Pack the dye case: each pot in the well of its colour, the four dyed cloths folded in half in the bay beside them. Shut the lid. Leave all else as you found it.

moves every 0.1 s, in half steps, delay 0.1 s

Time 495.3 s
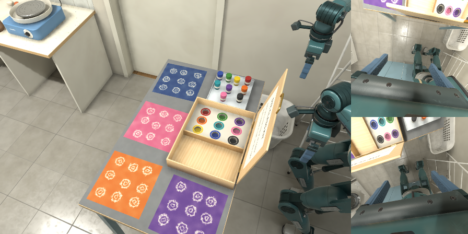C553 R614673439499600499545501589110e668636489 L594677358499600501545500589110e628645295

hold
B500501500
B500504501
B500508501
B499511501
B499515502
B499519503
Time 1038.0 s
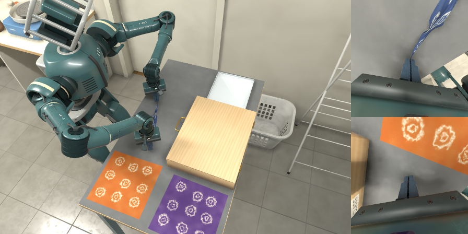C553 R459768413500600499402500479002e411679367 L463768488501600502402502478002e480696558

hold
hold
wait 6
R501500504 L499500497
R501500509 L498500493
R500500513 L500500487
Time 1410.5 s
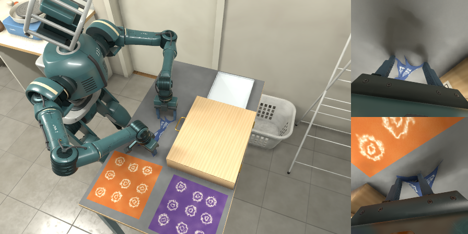C553 R460770411511599513422501563043e400693358 L477770457499598482598498483074e481713542

R503532499
R503538499
R503540499
R503542499
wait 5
R501542498
R499542497
R495542496
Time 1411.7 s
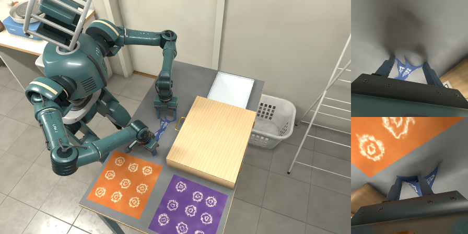C553 R460770411511599512422501563043e400694358 L477770457499598482598498483074e481714542

R493542496
R491544495501500503500
R491544495505498506500
R489544495505496506500
R489546496502494507500
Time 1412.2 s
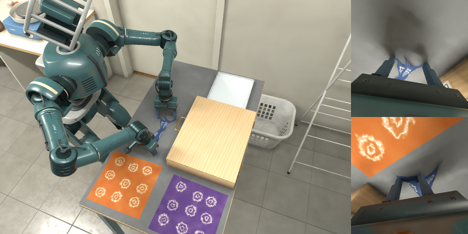C553 R460770411512598515422500563043e399694357 L477770457499598482598498483074e481714542

R487546496501492509504
R484546497501490509500
R482546497501488509508
R480546496501488509500
R483546495501490509506
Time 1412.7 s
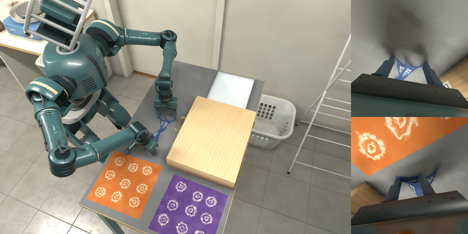C553 R459770411511598516418500557049e398694357 L477770457499598482598498483074e481714542

R481548494501490509500
R483546495500490508507
R481548494499490510500
R481546494499492510509
R479548493500492508500
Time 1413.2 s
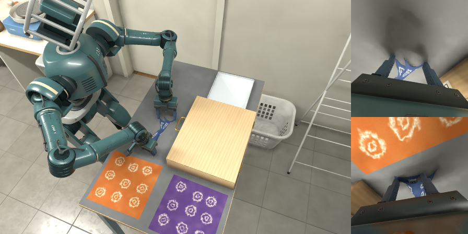C553 R457770411510598516413501550057e397694356 L477770457499598482598498483074e481714542

R481546492499494510508
R479546493499494510500
R484546491500496508506
R481548492500496508500 L499546502
R484548491499496510507
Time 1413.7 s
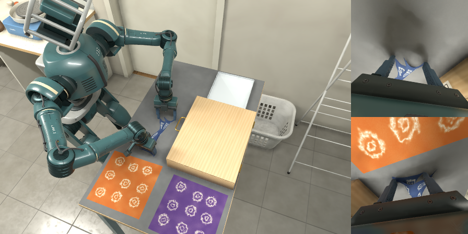C553 R456770412509598516411501545069e397694356 L477770457499598482598498483074e481714542

hold
R486546490498500508503
hold
hold
hold
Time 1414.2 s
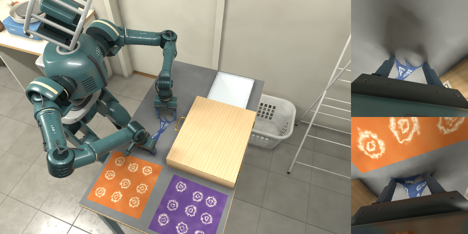C553 R455770412508598516410501544075e397694356 L477770457499598482598498483074e481714542

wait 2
R488548490499500510500
R488548490496500511500
R486548490495500511500
R486548491
R486548491499500510504
R486546491500500508500
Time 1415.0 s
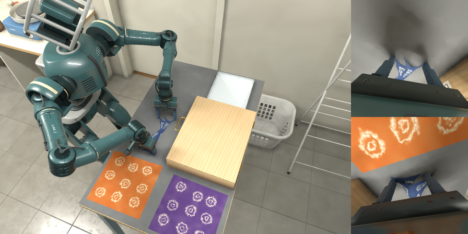C553 R455771412507599513410501544075e398694357 L477770457499598482598498483074e481714542

R486548491500500508506
hold
R488548492500500508508
hold
R490546493500500508507
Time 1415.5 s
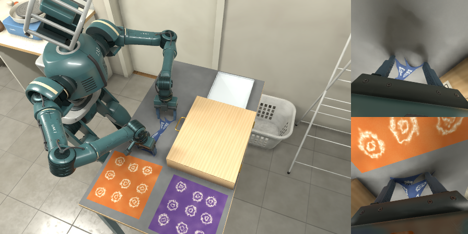C553 R454771412507599513410501543081e398694357 L477770457499598482598498483074e481714542

hold
R490546491501500509508
hold
R495546490
hold
